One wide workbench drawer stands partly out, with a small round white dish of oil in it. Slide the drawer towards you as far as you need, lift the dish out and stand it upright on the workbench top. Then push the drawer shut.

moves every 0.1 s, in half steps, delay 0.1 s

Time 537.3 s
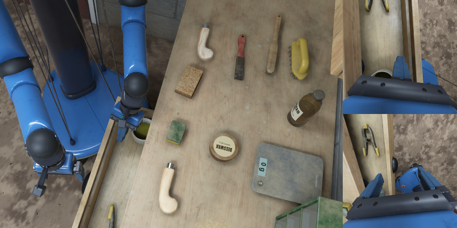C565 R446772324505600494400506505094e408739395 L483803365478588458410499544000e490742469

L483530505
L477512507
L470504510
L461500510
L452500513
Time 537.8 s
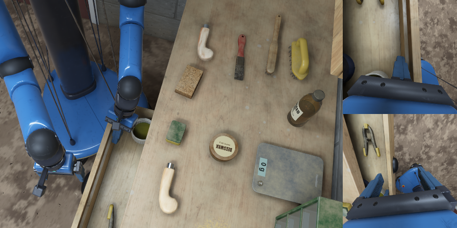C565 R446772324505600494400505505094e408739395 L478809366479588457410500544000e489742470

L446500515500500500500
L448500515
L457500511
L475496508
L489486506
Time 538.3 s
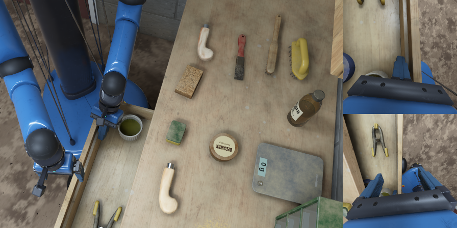C565 R446772324505600494400506505094e408739395 L466809369480588457410501543000e489742472

L502468506
L510446512
L520440523502500499517
L532448540506500498500
L542464554508498498533
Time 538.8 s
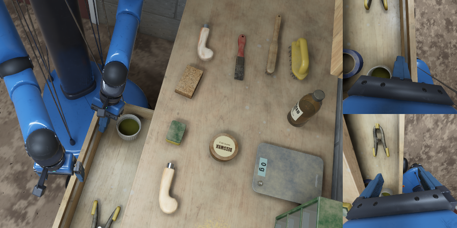C565 R446772324505600494400506505094e408739395 L469797374480589458410500543000e490742476

R500500500 L546482559510498497500
L540496554509498495523
L527500540505498496500
L516500524504498499500
hold
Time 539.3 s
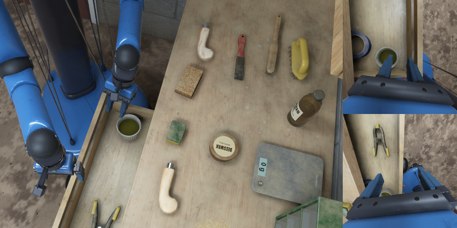C565 R446772324505600494400506505094e408739395 L479793387483592463409500542039e490741488

hold
L500502500
hold
hold
L502514499
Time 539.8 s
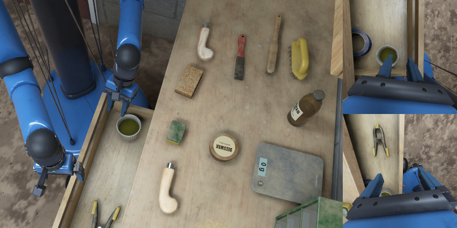C565 R446772324505600494400506505094e408739395 L479794388483592464409500541039e490741489

L502532499
L503554497
L506570498500498500500
L504566499
L502554499
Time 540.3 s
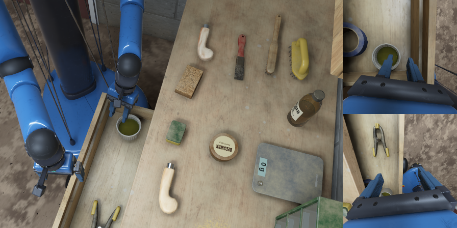C565 R446772324505600494400506505094e408739395 L480807387484592464409499541039e489741488

L502542499
L501532502
L501516502
hold
hold
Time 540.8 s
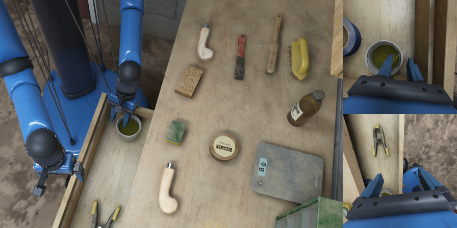C565 R446772324505600494400506505094e408739395 L480816387484592464409500541039e489741486

L500500500500500500461
hold
hold
hold
hold
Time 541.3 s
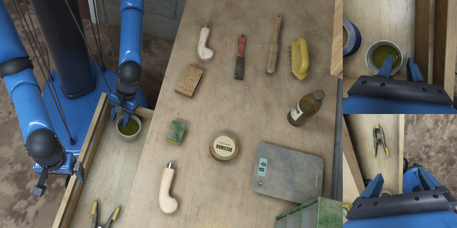C565 R446772324505600494400506505094e408739395 L480816387484592464409500541035e489741486

hold
hold
hold
L498496501
L498488501
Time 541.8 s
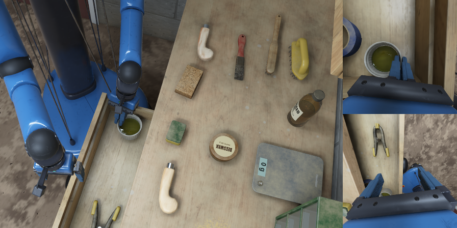C565 R446772324505600494400506505094e408739395 L480816387484592464409500541008e489741486

L500474500
L502456499
R499500503500500500496 L500440500
R496502508496496499500 L500422500
R495506516490492501485 L500408500
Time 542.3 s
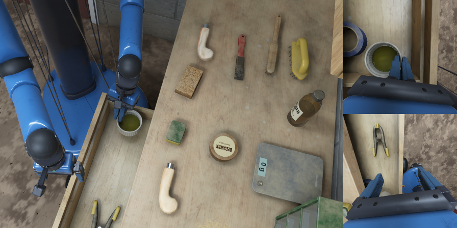C565 R446772324505600494400506504094e408739396 L480805387483592464409499541008e489741487

R489510533484488501500 L500400500499498498500
R485514545477482501475 L500398500499496498500
R482518550473480500500 L500398500500492500500
R483518552473478500488 L504398499500486500500
R480518550473478500500 L521406500500482500500
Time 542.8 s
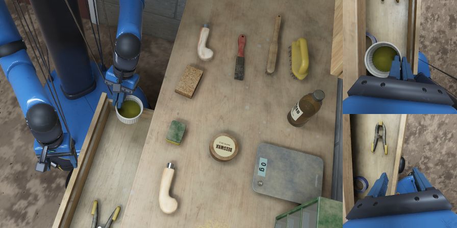C565 R442776335507597475401504488061e400742413 L480777387486592464407500536008e489741487

R480520550471478501489 L544418501500478500500
R483520552471478501500 L574448502500476500500
R483518552473478500489 L595478503499474498500
R483518552473478500500 L604494504499474498500
R483518552471478501488 L606498504499474498500
